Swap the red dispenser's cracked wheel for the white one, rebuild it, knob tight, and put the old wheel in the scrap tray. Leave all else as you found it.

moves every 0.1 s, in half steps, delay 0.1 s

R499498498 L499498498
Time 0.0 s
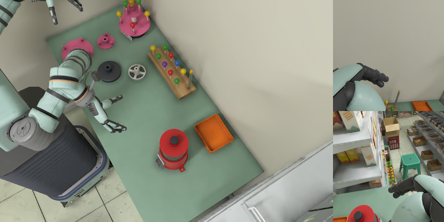C567 R463710333568567531511533406081t513490603i518589604m503590605e418727390 L412701421552553432420502440081t513510603i518411604m503411605e339731479

R500496497
R503488493501500494500
R511476488500502486500e524508488
R521462481497504475500e543516477 L498496497
R529448475494504467500e552520470
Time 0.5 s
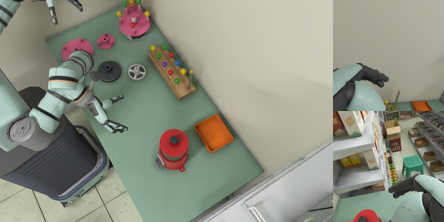C567 R465707331573562530512531406081t513490603i518589604m503590605e420727389 L412701421552553432420502440081t513510603i518411604m503411605e339731479

R530432474490502458500e563526461
R528418478484502453500e572530446
R524406485474498450500e578534433
R521400502464494449500e579536417
R518402526452490453500e578544403
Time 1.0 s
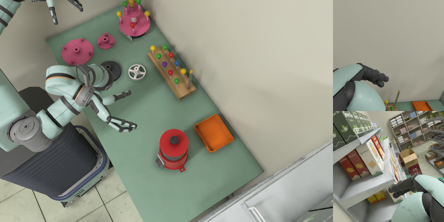C567 R473688326591536522519512403081t513490603i518589604m503590605e438732376 L412701421552553432420502440081t513510603i518411604m503411605e340731479

R518416553440484459500e574546386
R523444582429478472500e563544377
R535484602422474487500e550540369
R550530612417474504500e538534360
R561580607416476520500e523524359
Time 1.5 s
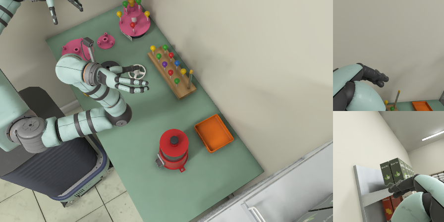C567 R482671347595524522532445423081t513490603i518589604m503590605e455742345 L412701421552553432420502440081t513510603i518411604m503411605e339731479

R570628585418480536500e508514362
R572664550423488550500e496504366
R563682509431496558500e485492378
R549686473440504564500e478486393
R533676443449510563500e473480406
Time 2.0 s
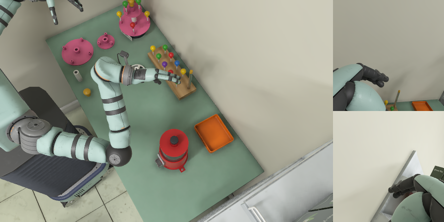C567 R499709361576565502563427473081t513490603i518589604m503590605e456745310 L412701421552553432420502440081t513510603i518411604m503411605e340731479

R517656424458514559500e471474420
R501626418466518553500e474472442
R492598423474518543500e480478461
R488568438481516533500
R488542459489512522500
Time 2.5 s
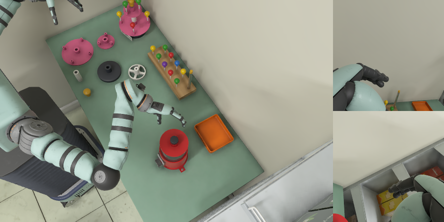C567 R503750340533588465590459483081t513490603i518589604m503590605e448739289 L412701421552553432420502440081t513510603i518411604m503411605e340731479

R493516480495506511500
R495502493
hold
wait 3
R496494501
R494492502
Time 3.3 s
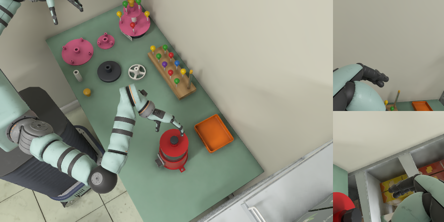C567 R501756334522589459593468480081t513490603i518589604m503590605e447737286 L412701421552553433420502440081t513510603i518411604m503411605e340731479

hold
R496494501
hold
hold
R499498498503506500500t500501500
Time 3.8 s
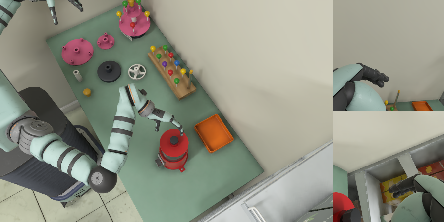C567 R501755334522589459593468480081t513490603i518589604m503590605e447737286 L412701421552553433420502440081t513510603i518411604m503411605e340731479

R502502496508514501500t500508502i500495501m500497500
R504504495514520502500t500502501i500498501m500498500e503490508
R505504494520526503500t500509502i500497501m500497500e501478509
R507504493522528504500t500522502i500489503m500493501e503480510
R507506493524530503500t500504500i500495500m500495500e501482509
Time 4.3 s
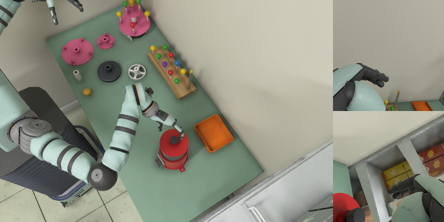C567 R502757333513594467588474461077t513497605i518586605m503587605e447734288 L412701421552553433420502440081t513510603i518411604m503411605e340731479

R506506491522530504500t500498499i500499500m500496500e503484510
R506506491522528504500t500494498i500501498m500496499e503486510
R507506493522528504500t500499499i500498498m500495500
R507508493522530504500t500502499i500496498m500495500
R504508492521530502500t500504500i500499499m500495500
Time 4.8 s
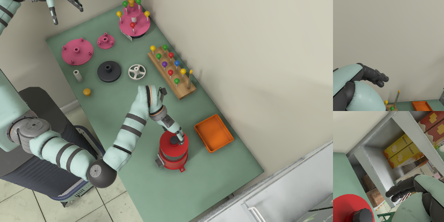C567 R505760331503599486574488433064t513501605i518577606m504578605e447730289 L412701421552553433420502440081t513510603i518411604m503411605e340731479

R504510492520526503500t500505500i500496500m500495500
R503522493514518502500t500505500i500495500m500495500
R500536497508510501500t500510500i500493500m500497500
R497536500504504499500t501526497i500484499m500492499
R496528501t500502500i500497500m500496500
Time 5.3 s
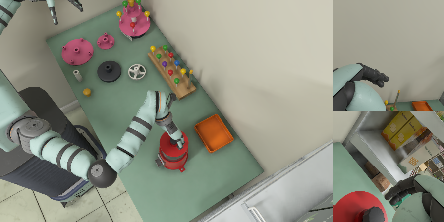C567 R506767330499600499561500420051t513508605i518571605m504572605e447731289 L412701421552553433420502440081t513510603i518411604m503411605e340731479

R496518501t500501500i500495500m500492500
R497514500t500496500i500497500m500496500
Rt500498500m500495500
Ri500497500m500495500
Rt500511499i500494499m500497500
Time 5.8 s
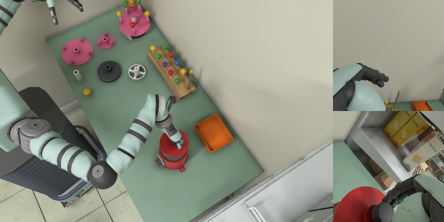C567 R506772330500600500560500420034t513515604i518561605m504563605e447732289 L412701421552553433420502440081t513510603i518411604m503411605e340731479

Rt500502500i500499500
Rt500504500i500496500m500496500
Rt500498500i500501500
Rm500496500
Rt500509498i500494498m500498499
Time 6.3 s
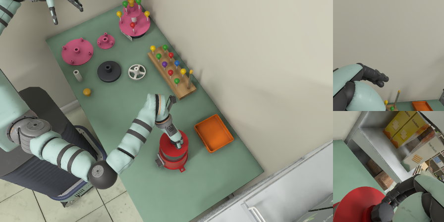C567 R506772330500600500560500420029t513517604i518559605m504558605e447732289 L412701421552553433420502440081t513510603i518411604m503411605e339731479

Rt502527492i499483495m500493497
Rt503530489i499481494m500491496
Rt503530488i499481493m500490496
R497496500500482500500t503532487i500479492m500489496
R496496498500446500500i500478492
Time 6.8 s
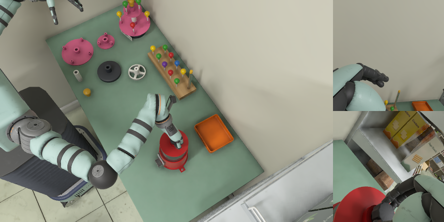C567 R506772331500600500560500420024t513521604i517557605m503557605e447732289 L412701421552553432420502440081t513510603i518411604m503411605e339731479

R494496499500422500500t504535484i499477490m501488495
R496496501500414500500t505538482i497476490m501487495
R496496501500412500500t502521494i499487496m501494498
R494496499500412500500t499500500i502498500m500500501
R494498499500410500500t499499500i501500500m500501500
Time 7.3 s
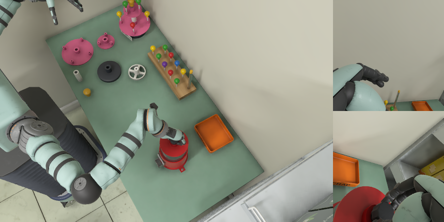C567 R506772331499600499599500483024t514520604i519557605m503557605e437726277 L412701421552553432420502440081t513510603i518411604m503411605e340731479

R494498499500412500500i501499500
R496498501502434499500i501499499
R497496500t500499500i501499500m500501500
R497496500500516500500t499494500i500505500m500506500
R496496501500556500500i499506500m501507500
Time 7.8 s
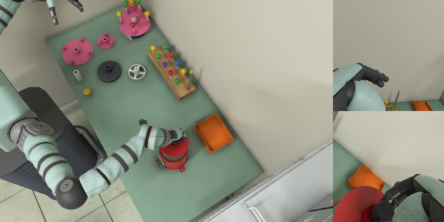C567 R506772331500600499594500534028t513518604i520559605m503559605e429718273 L412701421552553433420502440081t513510603i518411604m503411605e339731479

R498496501500580500500t500497500i498506500m501504500
R500496500500588500500t500501500i498501500m501500500
R500496500499588498500e553550536
R499496498499588498500
R497496500499588498500t500505500i500496500m500496500
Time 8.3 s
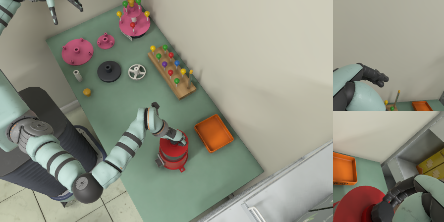C567 R506772330499600500592501461035t513515604i518563605m504563605e438727278 L412701421552553433420502440081t513510603i518411604m503411605e340731479

R496498501499586498500t500505500i500495500
R497496502497564500500t500505500m500496500
R498494501t501504499m499500500
R497496500500478500500t502518496i499491498m500496499
R496498498500430500500t504530489i499482494m500492497
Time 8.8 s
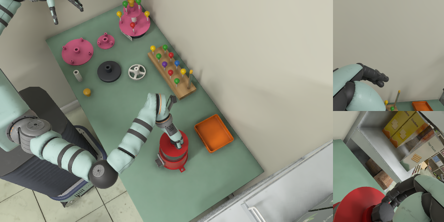C567 R506772331500600500559500420028t512519604i518559605m503559605e448733289 L412701421552553432420502440081t513510603i518411604m503411605e339731479

R493496497500400500500t504533486i499480492m501490496
R496496498500388500500t502531487i499480493m501490497
R496496498500386500500t500527490i499482494
R494498499500386500500t499523491i500484495m500492498
R494498499500388500500t498518495i500488497m500494499
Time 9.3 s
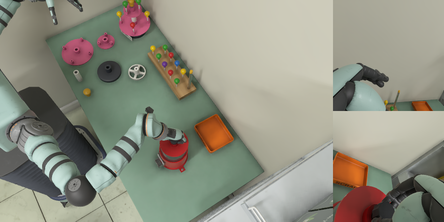C567 R505772331499600499600501504023t515522604i517558605m503558605e434723275 L412700421552553432420502440081t513510603i518411604m503411605e339731479

R496498498500392500500t497513497i500491498m500496499
R498498497502394499500t497507498i500494499m501497499
R498498497502390499500t497505498i500496499m501498499
R499496498502410499500t499503500i500498500m500498500
Rt501501500i500499500m500499500
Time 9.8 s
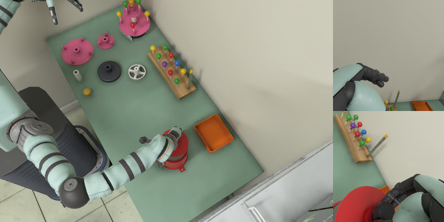C567 R505772331500600499558501582025t513521604i518558605m503559605e431720273 L412701421552553432420502440081t513510603i518411604m503411605e339731479

R497498500500514500500t501500500i500501500m499501500
R497498500500566500500i500502500m500502500
R497498500500596500500t499499500i499502500m500503500
R497496502500604500500t500498500i499502500m500503500
R497494502502606499500t500496500i499503500m500503500
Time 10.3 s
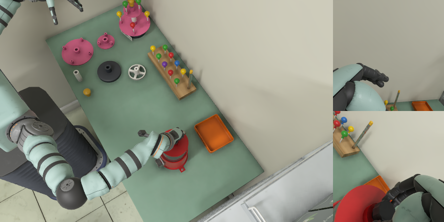C567 R505772330499600499581501558030t513519605i518561605m503562605e429718273 L412701421552553433420502440081t513510603i518411604m503411605e339731479

R501494502500610497500t500497500i500503500
R503494500500612497500m499500500
R503496498500614497500t500498500i500499500m500499500e563564541
R500496497499612498500t499505500i500495500m501496500
R498494501497606500500m501495500
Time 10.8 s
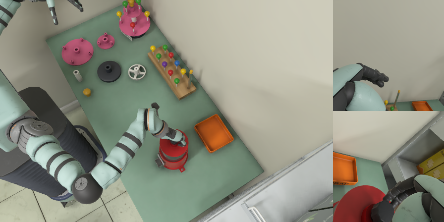C567 R506772330499600501591501459035t513516605i518564605m503563605e438727277 L412701421552553433420502440081t513510603i518411604m503411605e340731479

R497494502497586500500i500495500m501495500
R498494501496546498500t501508498i500496499m500499499
Rt503519494i500489497m500496498
Rt504524492i500487496m500494498
Rt504524492i499486496m500493498
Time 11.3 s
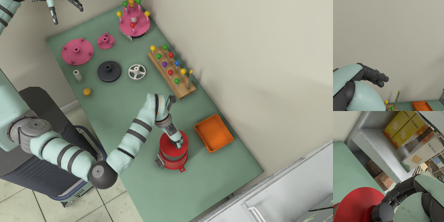C567 R506772331500600500560499420025t511520604i518558605m503559604e447733289 L412701421552553433420502440081t513510603i518411604m503411605e339731479

R496498498501484502500
R496498498501442502500t503522493i499487496m500495498
R496498498500406503500t502519494i500489496m500496498
R496498498498390501500t501516495i500491497m501497499
R494500499500386500500t500514496i500493498m501498499
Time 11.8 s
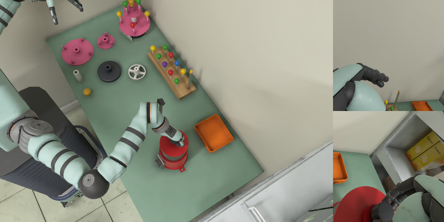C567 R506772331499600500591500458024t513521604i518558605m503558604e442730281 L412701421552553432420502440081t513510603i518411604m503411605e340731479

R494500499501386502500t500513497
R496500501501388502500t499514496i499489498m500496499
R497498500501390502500t500520494i499484496m500493498
R496498498502392499500t502522492i499483495m500492498
R498498497502392499500t502523492i499482495m500490498
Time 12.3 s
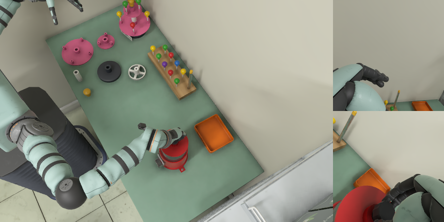C567 R505772331499600499587502549024t512522604i518559605m503560604e429718273 L412701421552553432420502440081t513510603i518411604m503411605e340731479

R497498500502404499500t501516496i500488497m500493499
R497498500502446499500t500504499i500497499m500499499
R497498500502500499500t500500499i500501500m501502500
R497498500500556500500t500499500i500502500m501503500
R498498501500594500500t500499500i500502500m500503500
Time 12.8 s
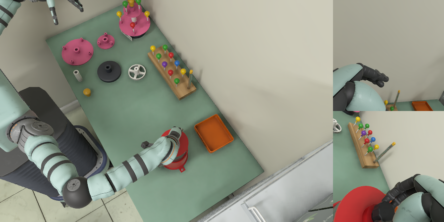C567 R505772330500600499551500586027t512520604i518560605m503560604e432722274 L412701421552553433420502440081t513510603i518411604m503411605e339731479

R497498502500606500500t500498500i500502500m500502500
R498496501500606500500i500502500
R502496499502608499500
R503496500502612496500
R502494499500614497500t501498500i500499500
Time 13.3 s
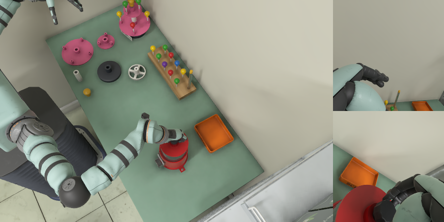C567 R505773331498600500600502505032t511518604i518563605m503563605e431719274 L412701421552553433420502440081t513510603i518411604m503411605e339731479

R500494497499614498500t501502501i500497501m500498501e571574555
R499496498497612500500t501503501i500496501m500496501
R498494501497598500500t501499500i500495500
R500496503497554500500t502505499m500499499
R498496501497504500500t502516496i499491497m500497498
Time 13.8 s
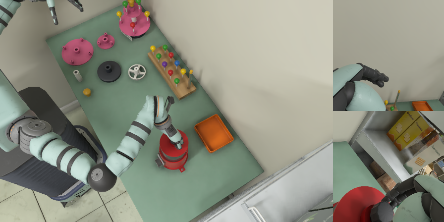C567 R506772330500600501565501424029t511517605i518559606m504560606e447734287 L412701421552553433420502440081t513510603i518411604m503411605e339731479

R494498499500450500500t503525492i499486495m500494497
R493498497501408502500t503526492i499484495m500493498
R495496496498390501500t503528490i499482494m500493498
R494496499500388500500t501528489i499481493
R494498499500386500500t500526490i500482494
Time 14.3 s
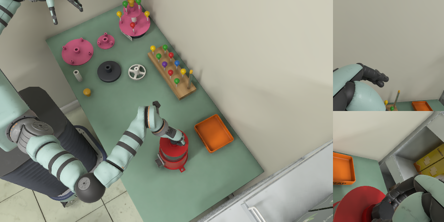C567 R506772331499600499597501474024t515522604i517558605m503558604e439729278 L412700421552553432420502440081t513510603i518411604m503411605e339731479

R494498499500386500500t499521493i500485496m501495499
R496498498500390500500t499517495i500487497m501495499
R496496498503394500500t499512497i499490498m501496499
R498498497503394500500t499508498i500492498m500498499
R499498498502398499500t499505499i500495499
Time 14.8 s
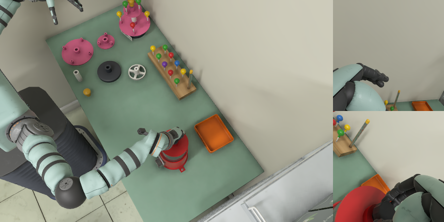C567 R505772331500600499578501562025t512522604i518559605m504560605e429717273 L412701421552553432420502440081t513510603i518411604m503411605e339731479

R497496500502436499500t500503500i500498500m500499500
R497496500502490499500t500501499i500501500m500501500
R497498500500548500500t500500499i500502500m500502500
R497498500498588501500t500499499i500502500m500502500
R497496502500602500500t500498500i500502500m500503500
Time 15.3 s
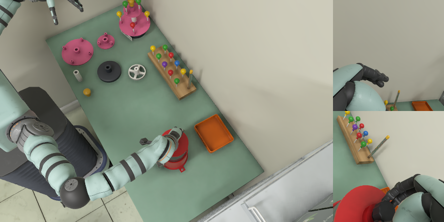C567 R505772330500600499563501578029t512520604i518561606m503561605e431720273 L412701421552553433420502440081t513510603i518411604m503411605e339731479

R497496502502602499500t500497500i500503500m500504500
R500496500502604499500
R503496500500610497500t500497500m500501500
R504494499499612496500i499500500m500498501e561580528
R503494498500614497500t501500501i499497500m500499501
